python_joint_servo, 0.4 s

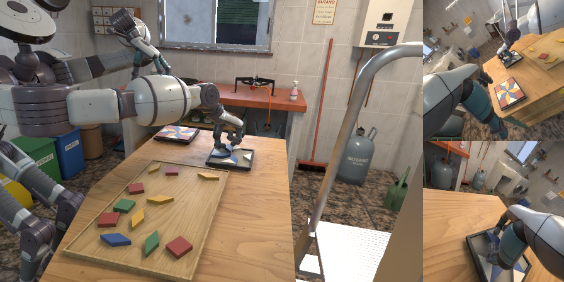R joints 131 21 -96 75 83 -49 19, 928 88 31, 3 3 -100, 77 64 5, 11, tips 25 36 134, 27 79 136, 9 56 79. L joints 142 66 -68 136 86 -98 68, 550 220 244, 0 0 -100, -100 0 0, 119, tips 22 14 152, 30 -130 154, 6 -130 154. Torso joints 282. Camera 1055 -839 445, -19 90 -38, 97 22 4
right.servo_j([2.285, 0.358, -1.668, 1.309, 1.457, -0.858, 0.332])
right.gripper.move(0.011)
right.move_thumb(0.025, 0.036, 0.134)
right.move_index(0.027, 0.079, 0.136)
right.move_middle(0.009, 0.056, 0.079)
left.servo_j([2.481, 1.150, -1.194, 2.373, 1.498, -1.705, 1.190])
left.gripper.move(0.119)
left.move_thumb(0.022, 0.014, 0.152)
left.move_index(0.030, -0.130, 0.154)
left.move_middle(0.006, -0.130, 0.154)
torso.move(0.282)

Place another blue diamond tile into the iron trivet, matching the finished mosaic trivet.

right.servo_j([2.277, 0.355, -1.669, 1.306, 1.448, -0.853, 0.335])
right.gripper.move(0.000)
right.move_thumb(0.026, 0.044, 0.131)
right.move_index(0.028, 0.070, 0.132)
